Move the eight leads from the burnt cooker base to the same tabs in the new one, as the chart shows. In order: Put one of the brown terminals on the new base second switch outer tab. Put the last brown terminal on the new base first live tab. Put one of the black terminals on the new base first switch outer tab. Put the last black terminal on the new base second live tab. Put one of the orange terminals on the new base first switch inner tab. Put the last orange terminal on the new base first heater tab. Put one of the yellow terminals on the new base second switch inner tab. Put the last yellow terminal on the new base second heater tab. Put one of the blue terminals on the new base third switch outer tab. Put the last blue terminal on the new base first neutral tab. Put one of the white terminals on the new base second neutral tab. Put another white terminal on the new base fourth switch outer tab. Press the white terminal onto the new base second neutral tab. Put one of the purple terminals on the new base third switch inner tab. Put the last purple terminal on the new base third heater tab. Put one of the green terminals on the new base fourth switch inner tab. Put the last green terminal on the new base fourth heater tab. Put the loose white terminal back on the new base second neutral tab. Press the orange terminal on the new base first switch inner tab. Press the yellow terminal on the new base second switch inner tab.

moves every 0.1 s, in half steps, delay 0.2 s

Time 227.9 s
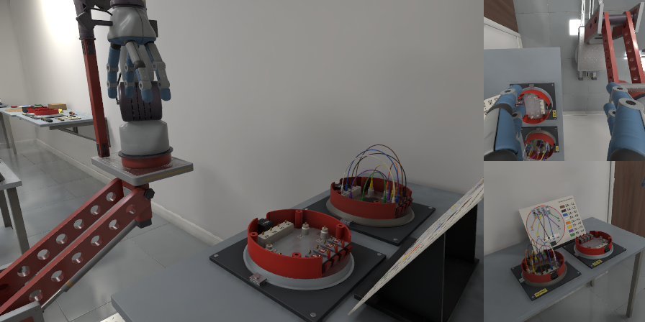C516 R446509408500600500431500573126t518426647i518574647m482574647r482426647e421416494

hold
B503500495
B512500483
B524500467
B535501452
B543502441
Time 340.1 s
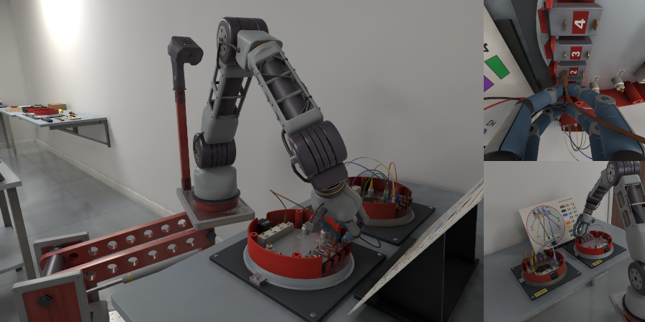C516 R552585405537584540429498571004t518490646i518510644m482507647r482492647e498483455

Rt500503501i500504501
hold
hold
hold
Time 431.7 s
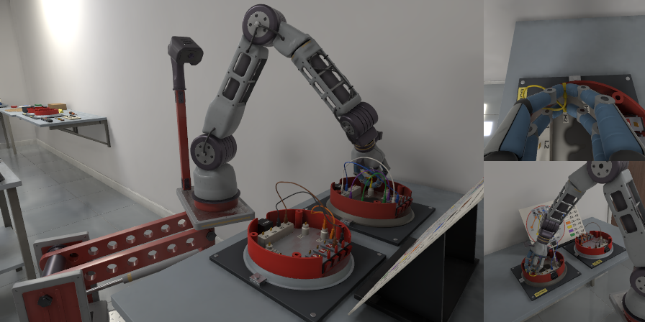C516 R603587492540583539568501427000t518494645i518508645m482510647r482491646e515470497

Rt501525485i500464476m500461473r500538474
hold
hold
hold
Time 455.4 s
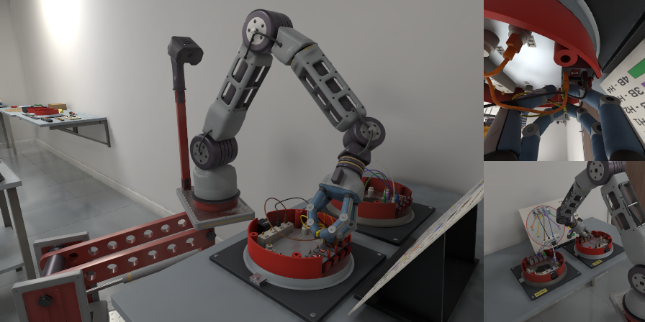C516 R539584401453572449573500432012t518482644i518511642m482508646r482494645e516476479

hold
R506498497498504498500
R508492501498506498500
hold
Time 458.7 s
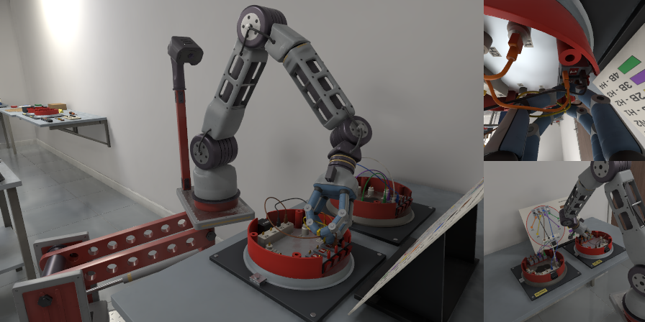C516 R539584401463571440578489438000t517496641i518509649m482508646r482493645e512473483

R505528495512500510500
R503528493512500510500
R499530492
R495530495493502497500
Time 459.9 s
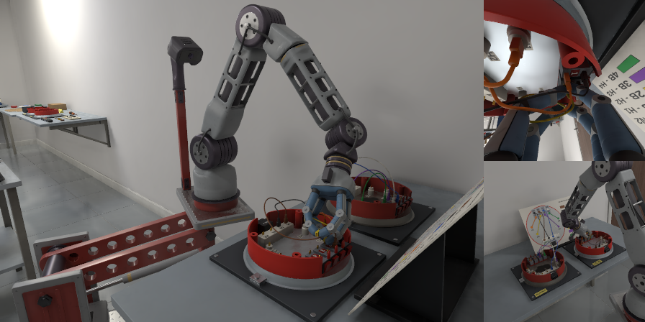C516 R539585402464571439578486438000t518497641i518509649m482508646r482493645e512472483

hold
hold
Rt500530479i500444443m500451453r500549453
Rt500527482i500445449m500453458r500547458
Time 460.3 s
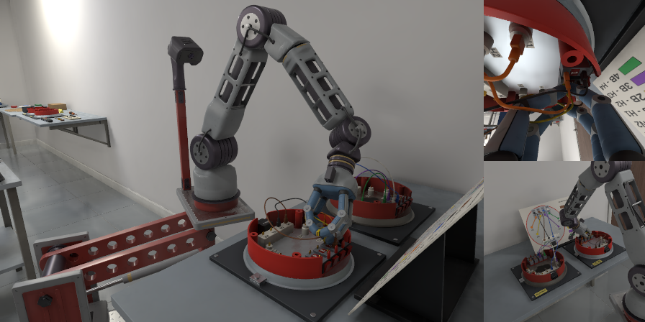C516 R539584401463571440578489438000t518497641i518509649m482508646r482493645e512473483

Rt500526483i500447452m500454461r500545461
Rt501525485i500448455m500456464r500544464
Rt501524485i500449456m500457465r500543465
Rt501524486i500450458m500457467r500542466
Rt501523486i500451460m500458468r500541468
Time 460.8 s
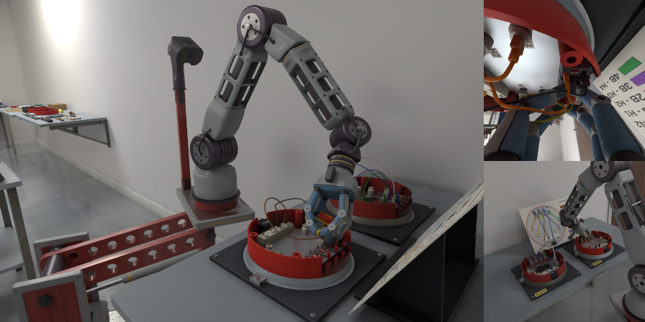C516 R539584401463571440578489438000t518496641i518509649m482508646r482493646e512473483

R501504496503506504500t501518491i500457469m500465476r500535476
R501502494508514509500t501514494i500462476m500470482r500530482
R503502493508514509500t501511496i500467480m500474486r500525486
R501504496t500510496i500470483m500478488r500522488
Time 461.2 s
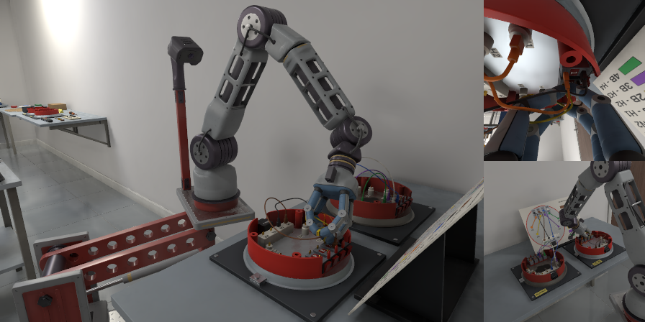C516 R539584401460571443576491436000t518495642i518509649m482508646r482493646e514474481

Rt500510496i500473485m500480490r500520489
Rt500509496i500475486m500481490r500519490
Rt501508497i500476487m500482491r500518491
Ri500477488m500483492r500517492
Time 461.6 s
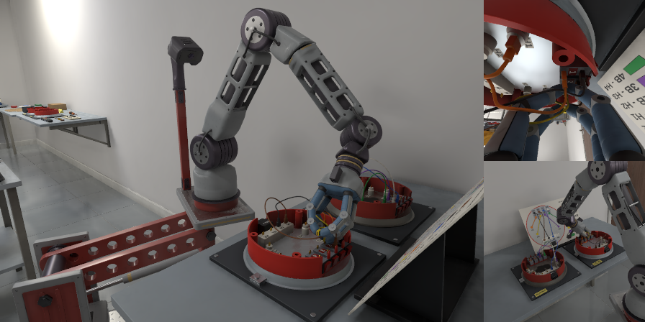C516 R539584401455572446573495432000t518493644i518508649m482508646r482492646e515475480

Rm500484492
Rt500508497
Ri500478489m500484493r500516492
Rm500485493
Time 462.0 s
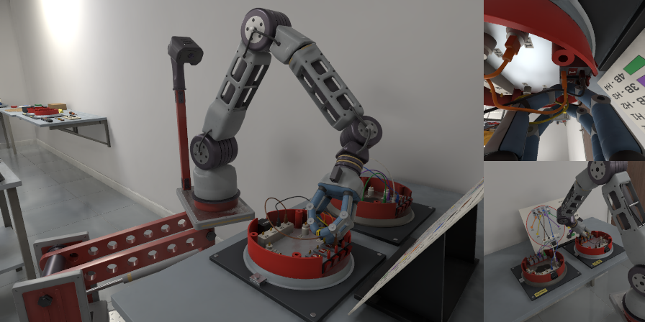C516 R539584401455572446573495432000t518492645i518508649m482509646r482492646e515475480

Rt500507497
hold
Rr500516493
hold
Rt501508497m500484492r500516492
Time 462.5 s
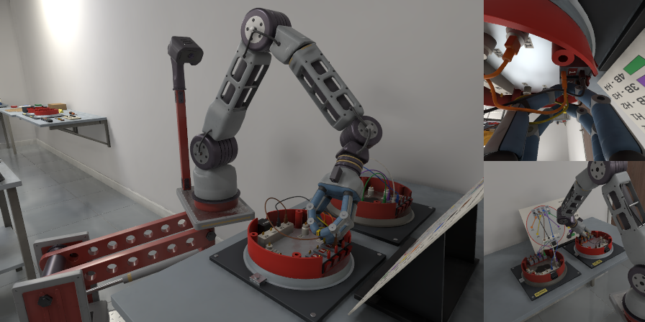C516 R539584401455572446573495432000t518492644i518508649m482509646r482492646e515475480

Rt501516493i500467480m500473485r500527484
Rt501523487i500458469m500463475r500537474
Rr500537474
Ri500457468
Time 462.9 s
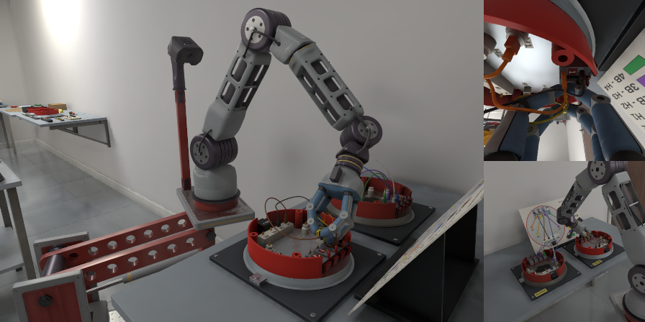C516 R539584401455572446573495432000t518492644i518508649m482508646r482492646e515475480

Rt500523487m500464475
hold
Rt500516492i500464476
Rt500497500i500506500m500476487r500524487
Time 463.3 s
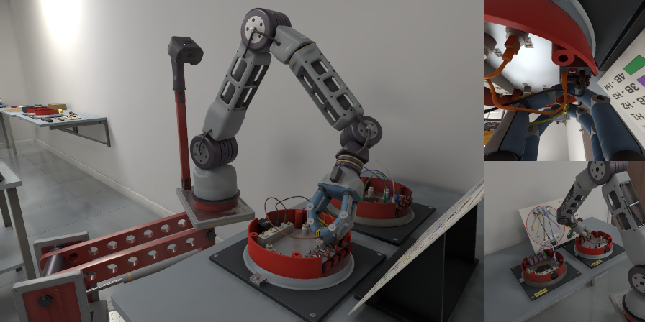C516 R539584401455572446573495432000t518493644i518507649m482508646r482493646e515475480

Rt501495500i500507500
Rt501495500
Ri500509501
Rt500502499i500511503
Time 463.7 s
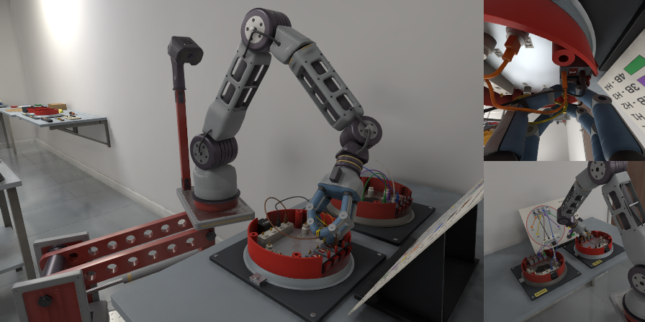C516 R539584401455572446573495432003t518489644i518508647m482508646r482492646e515475480

Ri500512504m500484492r500517492
hold
hold
hold
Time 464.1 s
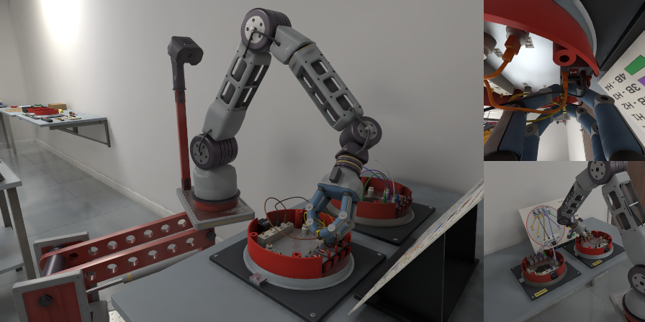C516 R539584401455572446573495432004t519489644i518509647m482509646r482492646e515475480

Rt500493505i500507500
Rt499490506i500507499
Rt499491506
Rt500499501i500509501
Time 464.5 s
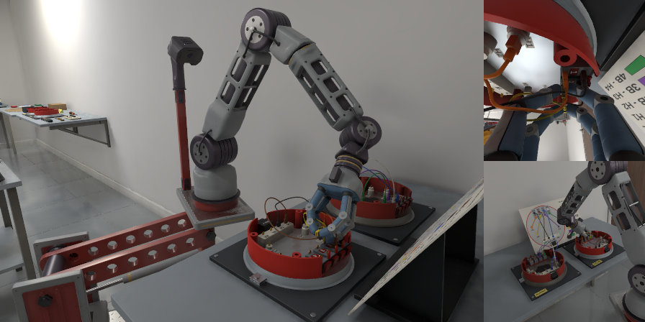C516 R539584401455572446573495432007t519486646i518509646m482509646r482492646e515475480

Rt500504498i500513503
Ri500515504
hold
hold
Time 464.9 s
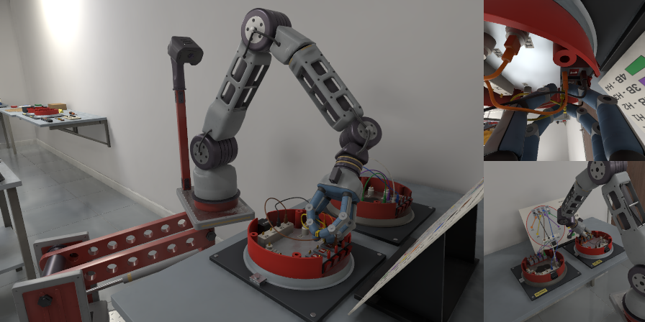C516 R539584401455572446573495432010t518484648i518510644m482509646r482492646e515475480

hold
R504496497502502502500
R506494499505504503500
R504494499503504504500
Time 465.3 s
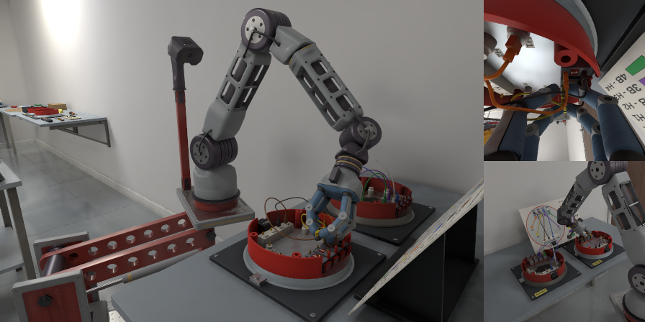C516 R539584401455572447573496432011t518485647i518511645m482509646r482492646e515475480

hold
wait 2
Rt500507499i500493501
hold
R501500496i500494501
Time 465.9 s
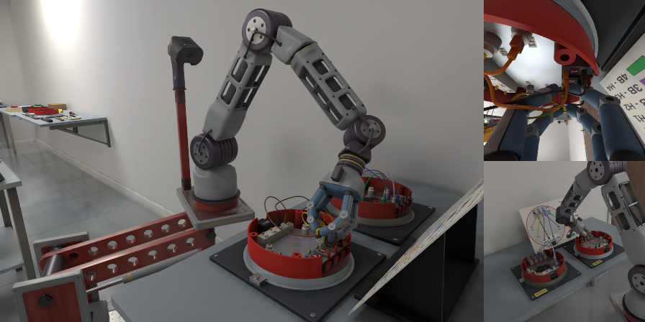C516 R539583402453572449572499431013t518485647i518514646m482509646r482492646e515475480

Rt500503500i500496500
Rt501504500
Rt501506499i500497500
hold
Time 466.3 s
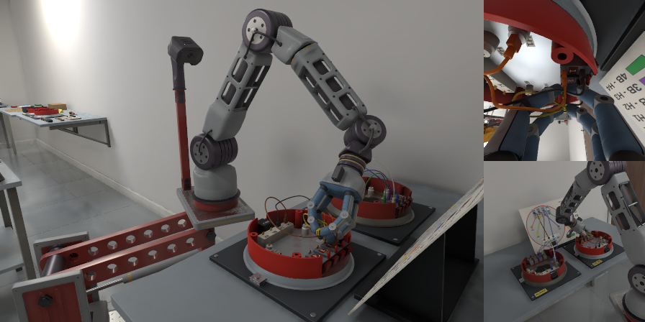C516 R539583401453572449572498431003t518490647i518509647m482509646r482492646e515475480

hold
Rt499501498i500496499
Rt499502497i500495499
Ri500494500
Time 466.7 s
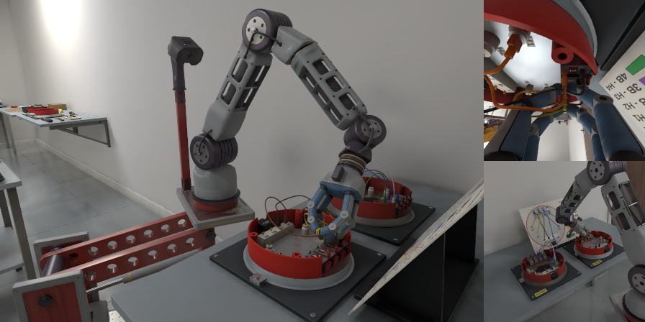C516 R539583401453572449572498431003t519491648i518510648m482509646r482492646e515475480

Rt500504497
Rt500505498i500488494m500493497r500508497
Rt500516493i500472483m500477488r500523488
Rt500525486i500460471m500465477r500536476
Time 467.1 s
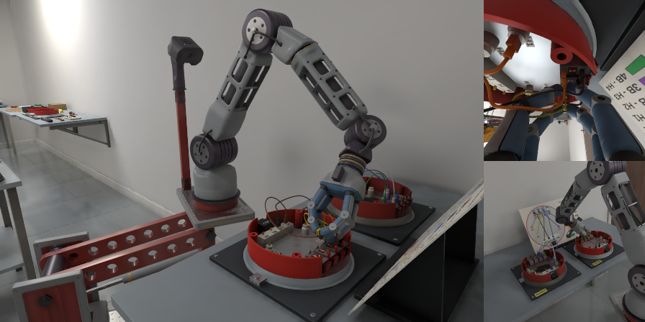C516 R539583401453572449572498431002t518490646i518509650m482509646r482492646e515475480

Rt500528483i500459469m500461473r500539472
Rm500462473
hold
hold
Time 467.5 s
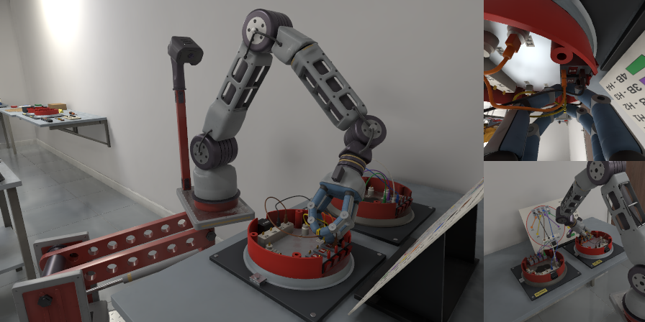C516 R539583401453572449572498431000t518492646i518507648m482508646r482493646e515475480

R500500502495498495500t501528482i500457465m500460470r500541469
R499502504490494490500t501529481i500456464m500459469r500541468
R498508502490494492500
R498518500
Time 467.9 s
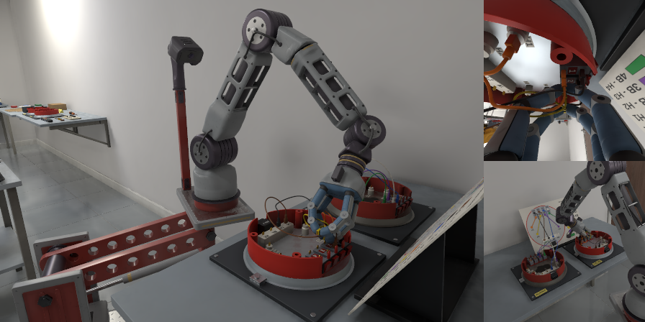C516 R539583401455572446573494432000t518492645i518507648m482508646r482493646e514474481

R498522498t500530480i500454461m500457466r500543465
R500524498t500533476i500450454m500453459r500547458
R498524498t500536472i500448447m500450453r500550452
Rt501538470i500447444m500449450r500551449
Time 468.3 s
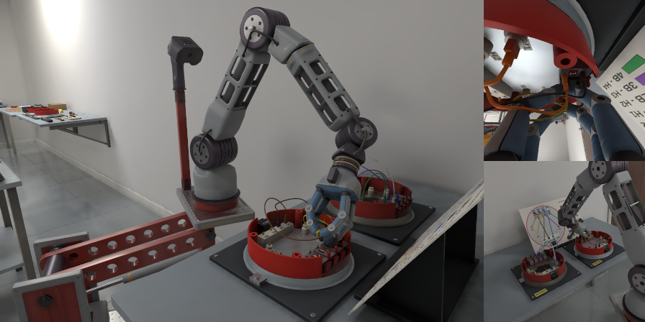C516 R539585401458571443574490433000t518492645i518507647m482508646r482493646e514474481

hold
hold
R500512500t500535475i500449451m500451456r500548455
R500504500t500533477i500451455m500453460r500546459
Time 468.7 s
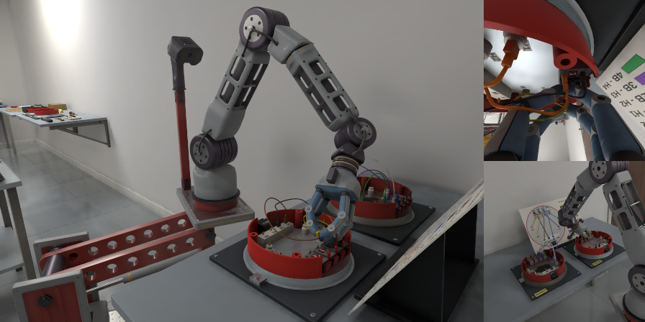C516 R539585401459571443574489434000t518493644i518507647m482508646r482493646e514474481

R500502500t500531479i500452458m500455463r500545462
Rt501530480i500453460m500456465r500544464
Ri500454461m500457466r500543465
Rt501529481i500454462m500457467r500542466
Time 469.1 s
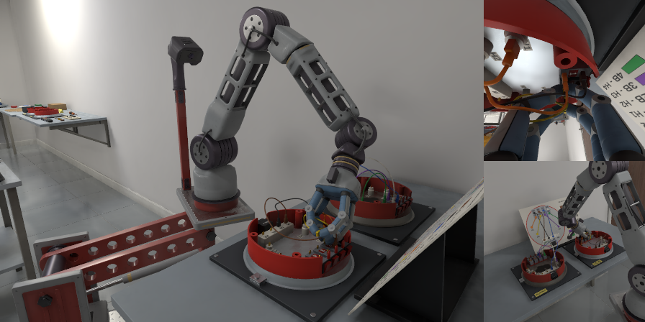C516 R539585401458571443574490433000t518493644i518507647m482508646r482493646e514474481

Rt500511494i500470481m500458467
Rt500496500i500508500m500471483r500529483
Rt499495500i500508499
hold
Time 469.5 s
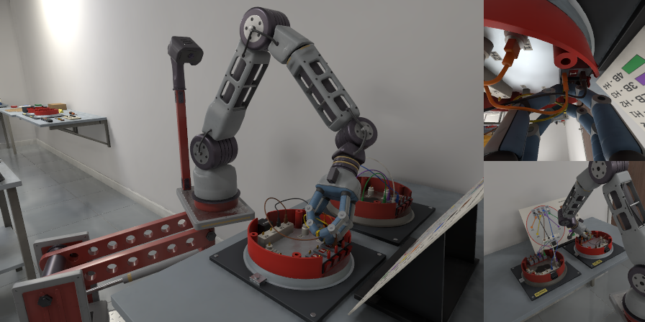C516 R539585401458571443574490433000t518492645i518507647m482508646r482493646e514474481

Rt499500499i500511501
Rt500502500i500513504
hold
hold
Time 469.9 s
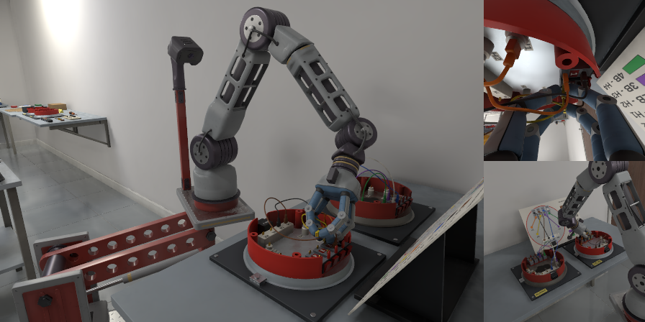C516 R539585402458571443574491433006t517489644i518510645m482508646r482493647e514474481

hold
hold
R506500499505504503500
R510498500507506507500
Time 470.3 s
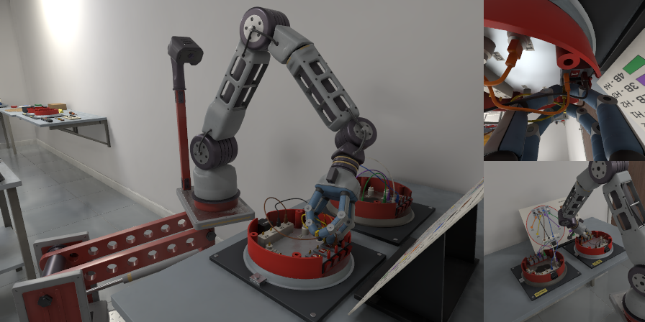C516 R539585402458571443574491433005t518490645i518511646m482508646r482493647e514474481

R510498500507504507500
R508496499505504505500
hold
hold
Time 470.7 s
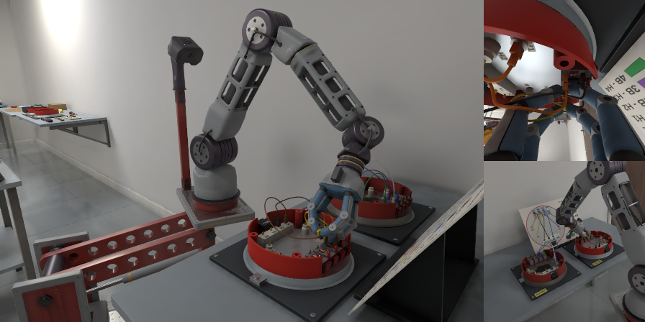C516 R540584402453572449572497431007t518490645i518513647m482508646r482493647e516475480

hold
R500496498
R498494498
R498494498
Rt500501500i500494501
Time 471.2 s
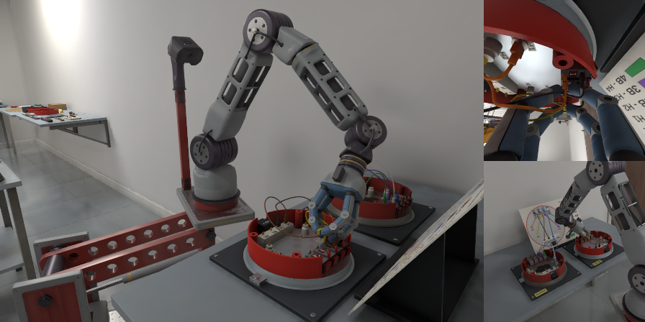C516 R540583402453572449572498430009t518490645i518515647m482508646r482493647e516475480

Ri500492501m500481491r500519491
hold
hold
R498500498500500502500t501501499i500499498
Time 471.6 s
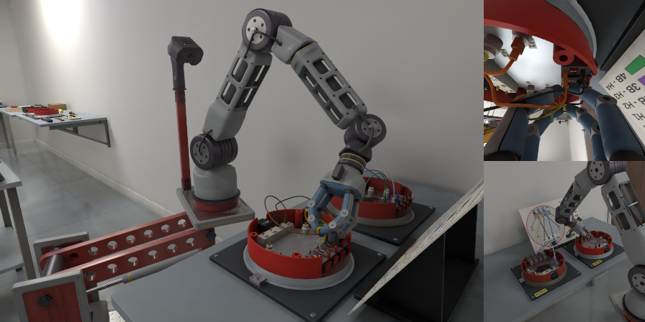C516 R540583402453572449572498430005t518491645i518511649m482508646r482492647e515475480

R495502495t501503499i500502498
hold
hold
Rt500500503i500497500
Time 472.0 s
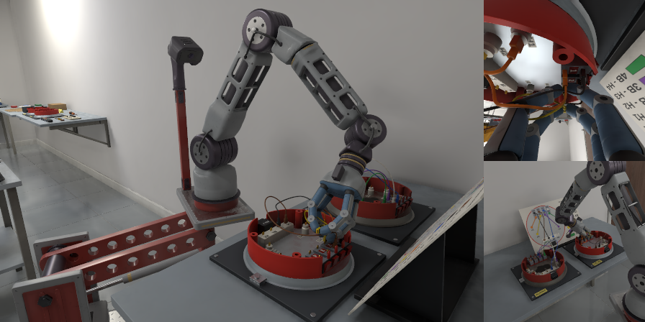C516 R539583402452571449572498430004t518491644i518511647m482509646r482492647e515475480

Rt500500504i500493499
Rt500501505i500490499
Rt499503503i500489497
Rt499505501i500489496
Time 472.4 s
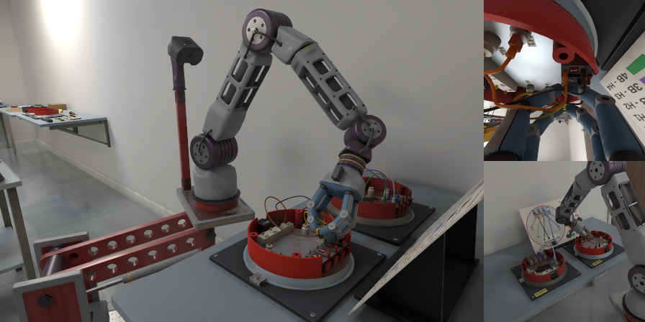C516 R539583402452571449572498430003t519490648i518510648m482509646r482492647e515475480

Rt499507496i500491495
Rt500504495i500494496
hold
hold
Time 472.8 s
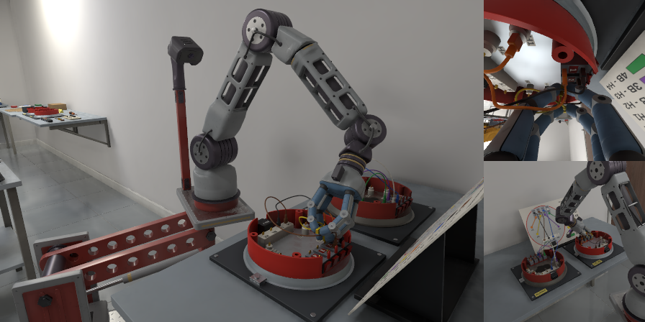C516 R539583401452571449572498430001t518490650i518507647m482508646r482492647e515475480

hold
hold
Rt501514494i500485493m500484493r500517492
Rt501524487i500471483m500470483r500531481
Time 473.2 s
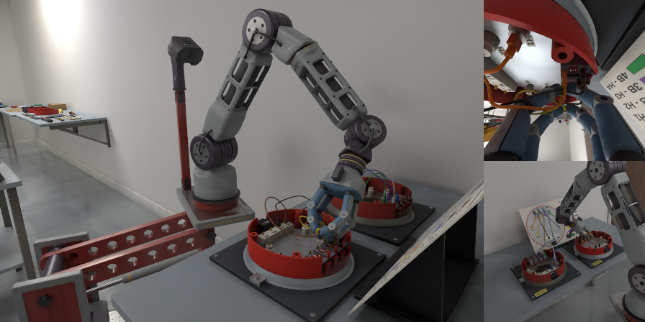C516 R539583401452571449572498430002t518490648i518508646m482508646r482492647e515475480

Rt500531481i500462473m500461473r500540471
Rm500461472
hold
Rm500462473
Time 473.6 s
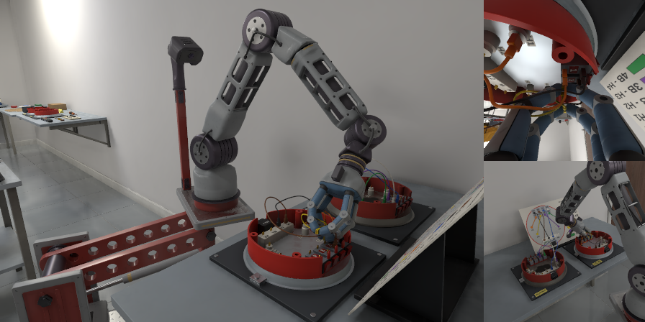C516 R539583401452571449572498430000t519492647i518507646m482508646r482493647e515475480

Rt500528482i500463474m500463474r500538472
R502500500t500526484i500465476m500464476r500537474
R504500499i500466477m500465477r500536475
Rt500525485i500467478m500466478r500535477
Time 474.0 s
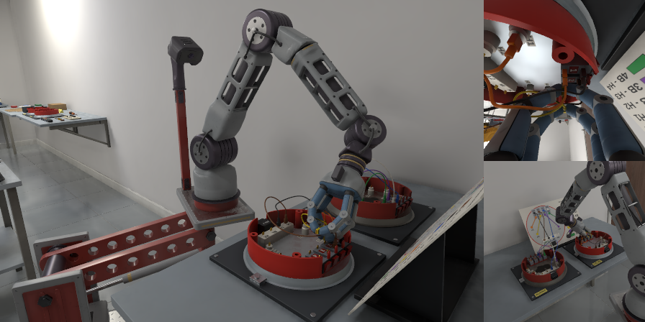C516 R539583401452571449572498430000t518492647i518507646m482508646r482493647e516475480

R502502498t501526484i500465477m500465476r500536475
R502504498t501528482i500462473m500462473r500539471
Rt501531479i500459469m500459469r500542467
R502504498t500532479i500458468m500458468r500543466
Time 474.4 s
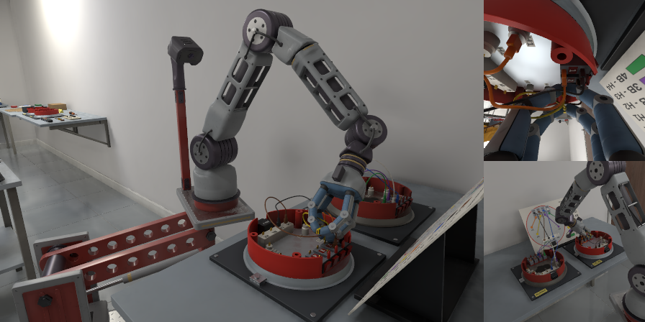C516 R539583401452571449572499430000t518492647i518507646m482508646r482493647e516476480

hold
R500504500t500531479
R498504502
hold
